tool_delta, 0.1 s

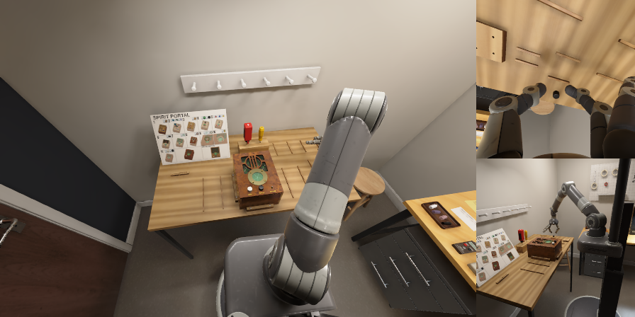R 499 724 617, 8 99 8, -42 -3 91, 35, tips 0 -30 176, 30 123 159, 0 29 178, -30 125 157. Base. Head -5 50. Camera 823, 0 77 64, 100 0 0

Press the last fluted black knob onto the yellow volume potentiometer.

R458505520502497517500t500500500i500503498m500500500r500500500 B500500500 E500500
